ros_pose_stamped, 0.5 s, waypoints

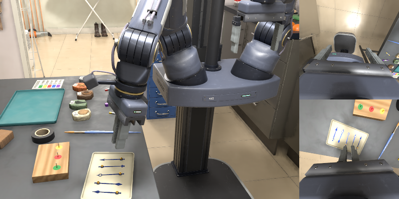R 513 -459 92, 1 -21 -98, -97 -23 4, 13. L 373 -62 255, 0 0 -100, 0 -100 0, 110. Camera 1091 -516 484, -88 20 -44, 21 98 1
right_pose: {position: {x: 0.5126, y: -0.4589, z: 0.0915}, orientation: {x: 0.782, y: -0.614, z: 0.069, w: 0.081}}
right_gripper: {position: 0.0127}
left_pose: {position: {x: 0.3728, y: -0.0623, z: 0.2546}, orientation: {x: -1.000, y: 0.000, z: 0.001, w: 0.001}}
left_gripper: {position: 0.1100}

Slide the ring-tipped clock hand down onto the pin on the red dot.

right_pose: {position: {x: 0.5247, y: -0.4629, z: 0.0374}, orientation: {x: 0.661, y: -0.739, z: 0.086, w: 0.096}}
left_pose: {position: {x: 0.3726, y: -0.0622, z: 0.2547}, orientation: {x: -1.000, y: 0.000, z: 0.001, w: 0.000}}
